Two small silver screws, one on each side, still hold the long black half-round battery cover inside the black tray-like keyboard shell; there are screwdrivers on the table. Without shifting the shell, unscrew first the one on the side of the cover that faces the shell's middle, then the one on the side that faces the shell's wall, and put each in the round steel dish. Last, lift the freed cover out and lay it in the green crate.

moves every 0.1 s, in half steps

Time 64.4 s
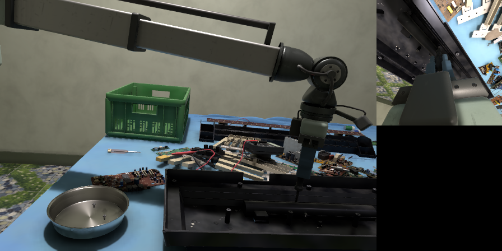C515 R570562391499600500543500590018e546502396

R498490500500546498500
R500492498500586500500
R500498498500608500500
R498500498500612500500
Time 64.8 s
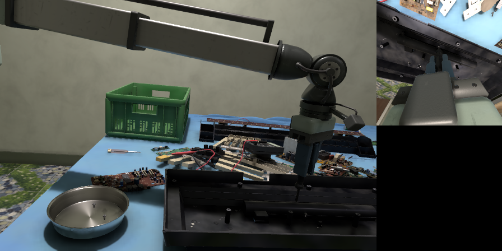C515 R570561391500600501581500558018e546500396

R498500498500614500500
R498500498500616500500
R498498500500614500500
R498498500500612500500
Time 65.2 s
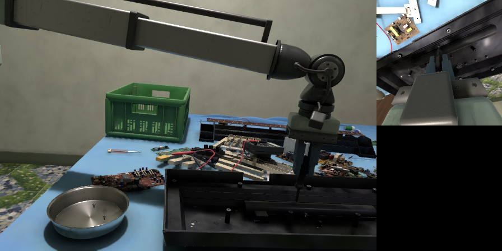C515 R569561390500600500596500471018e545500395

R498500500500614502500
R496500503500614502500
R498500502500614500500
R498498502500612500500
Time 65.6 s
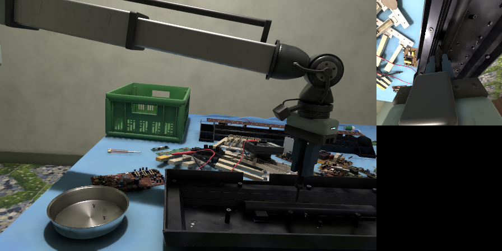C515 R569561391500600500545500411018e544500396

R498500502500616500500
R498500502500614500500
R500500502500616500500
R500500502500616500500
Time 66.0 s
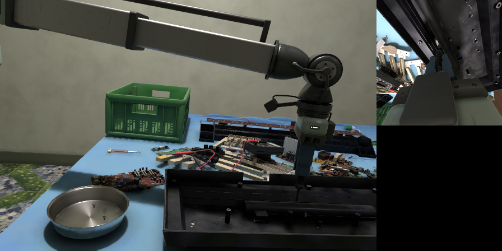C515 R569561391500600500465500406018e544500396

R500500502500612500500
R500500502500612500500
R502498502500616500500
R502498502500614500500
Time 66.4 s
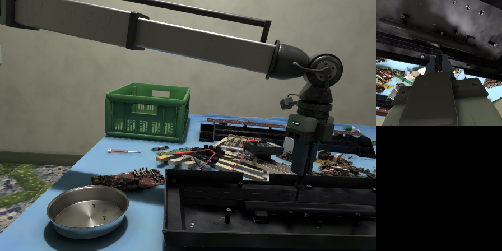C515 R569561392500600500408500461018e544500397

R502500502500616500500
R502500500500614500500
R502500500500614500500
R502500500500614498500
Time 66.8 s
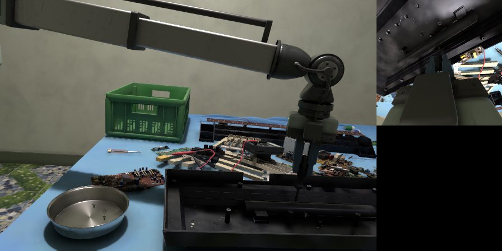C515 R569561392500600500408500539018e545500397

R502500500500614498500
R502500500500616500500
R504500497500616500500
R502502498500612500500
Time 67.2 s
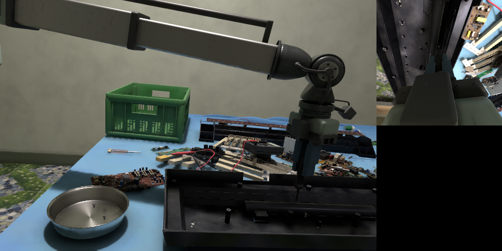C515 R570561391500600500466500594018e546500397

R502508498500592500500
R500516498500552500500
R500518500500496500500
R498516502500438500500
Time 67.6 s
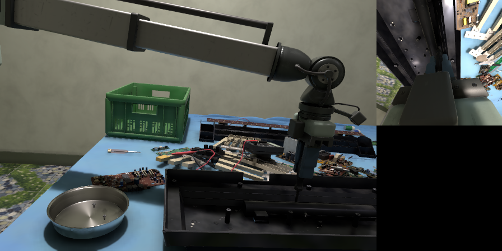C515 R570562391500600500488500599018e546502396

R498514502500400500500
R498514502500388500500
R498514502500384502500
R498514502500382502500
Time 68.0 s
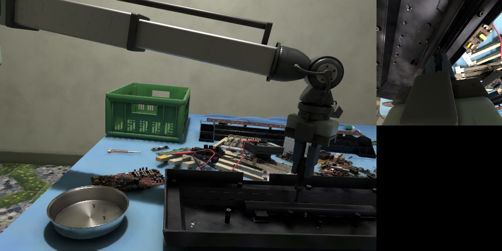C515 R570562392500600499422500563018e545502397

R496514501500382500500
R496514501500382500500
R496514501500384500500
R498514498500384502500
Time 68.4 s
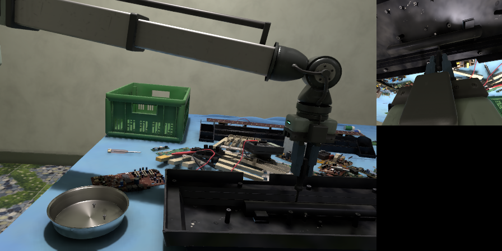C515 R569562392501600499401501486018e545502397

R498514498500382502500
R498514498500382502500
R498514498500382500500
R498514498500382500500
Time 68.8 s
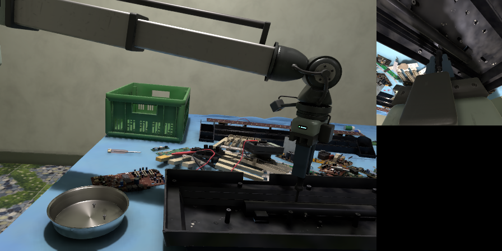C515 R569562391501600500443500418018e544501397

R500514498500384500500
R500514498500384500500
R502514498500382500500
R502514498498384500500
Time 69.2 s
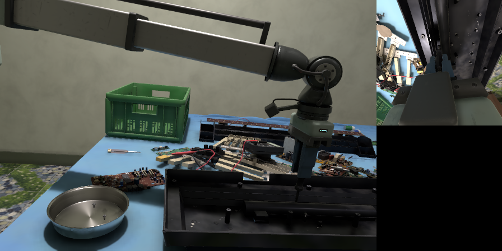C515 R569562391500600501520500402018e544501396

R502514498498384500500
R502514498500382500500
R502514498500382500500
R502514500498384500500
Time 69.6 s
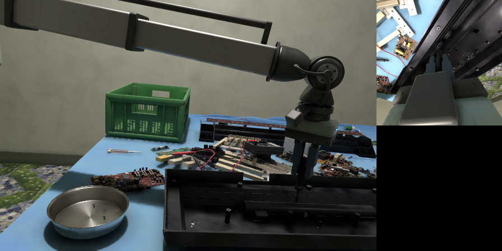C515 R569562390500600501585500448018e545501395

R502514500498384500500
R504514499500384500500
R502514500500384500500
R502514502500384500500
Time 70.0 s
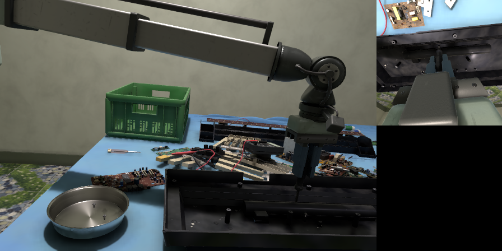C515 R569562390500600500597500526018e545501395

R503514504500382500500
R503514504500382500500
R501514504500386498500
R500514502500420500500
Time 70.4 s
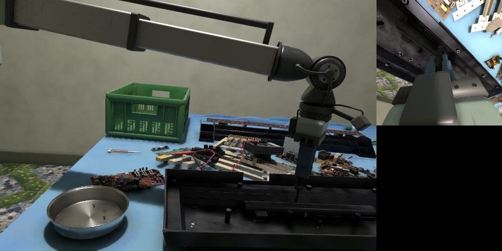C515 R570562391500600500549500587018e546501396

R500514502500464500500
R500514500500490500500
hold
hold
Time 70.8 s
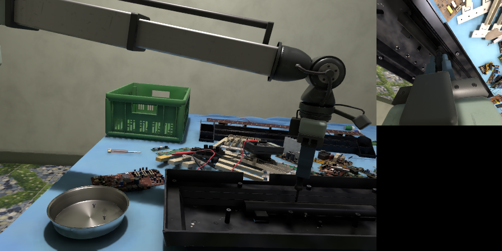C515 R570562391500600500543500590018e546501396

R500506500
R500494500500502500500
R500492500500534500500
R500492498500578500500
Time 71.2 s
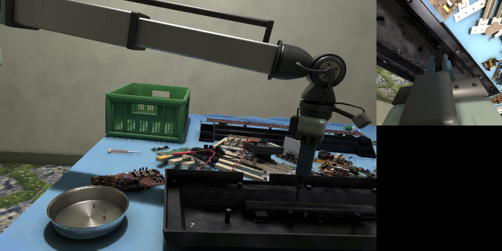C515 R570561391500600500558500582018e546500396

R498498498500606500500
R498498498500612500500
R498500500500614500500
R498500500500612500500
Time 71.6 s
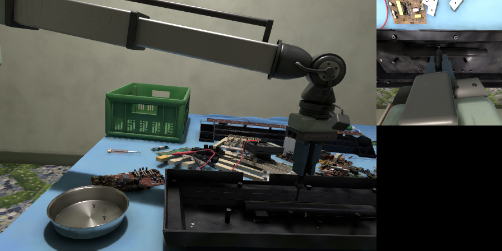C515 R569561390500600500597500526018e545500396

R498500500500616500500
R498498498500614500500
R498498500500612500500
R498500500500614500500
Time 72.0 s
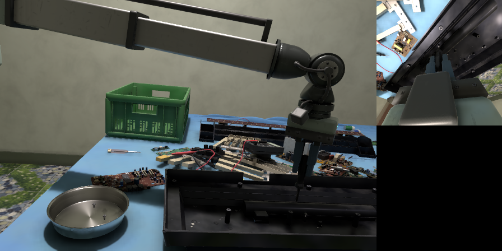C515 R569561390500600500579500439018e545500396

R498500502500616500500
R498500502500614500500
R498500502500612500500
R498500502500612500500
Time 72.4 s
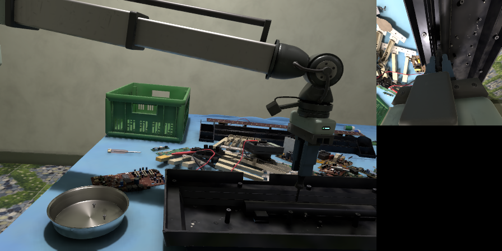C515 R569561391500600500509500400018e544500396

R498500502500614500500
R500500502500612500500
R500500502500616500500
R502498502500614500500
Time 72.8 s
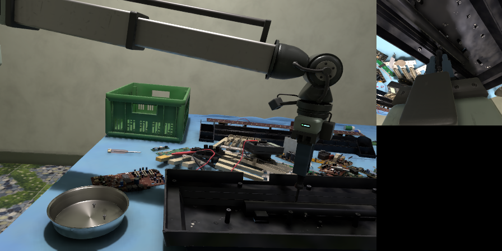C515 R569561391500600500434500425018e544500397

R502498502500614500500
R502500502500612500500
R502500502500612498500
R502500502500616498500
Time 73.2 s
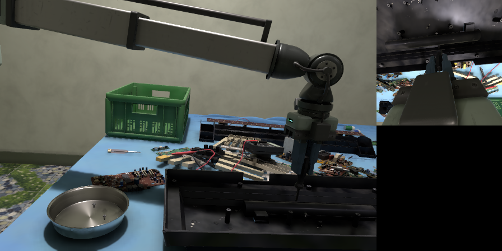C515 R569561392500600500400500497018e545500397

R502500500500614500500
R502500500500612500500
R502500500500612500500
R502498500500616500500
